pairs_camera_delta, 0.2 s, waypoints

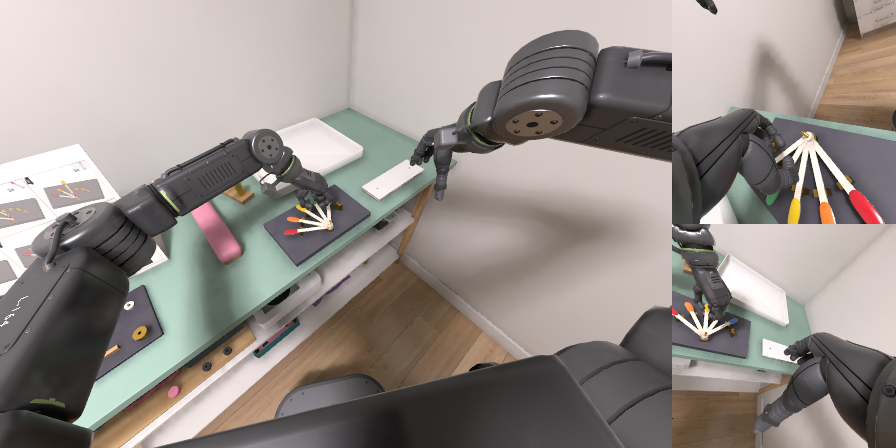R 166 -87 410, 0 64 77, -18 -76 63, 81, tips 13 -10 103, 18 89 104, 3 90 105, -11 90 102, -24 88 86. L -53 -45 591, -1 62 78, -99 9 -8, 6, tips 15 -26 91, 15 -53 91, 6 -37 62, -9 -34 55, -18 -33 49. Base. Camera 1335, 0 -64 -77

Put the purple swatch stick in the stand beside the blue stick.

R: position x=-1 y=+0 z=+0 rotation rx=+0.0 ry=+0.1 rz=+0.0 | L: position x=-53 y=+19 z=-39 rotation rx=-0.6 ry=-2.2 rz=-3.4 thumb thumb_x=+0 thumb_y=+0 thumb_z=+0 index index_x=+0 index_y=+0 index_z=+0 middle middle_x=+0 middle_y=+0 middle_z=+0 little little_x=+0 little_y=+0 little_z=+0 | base forward=+0 left=+0 turn_left=+0.0
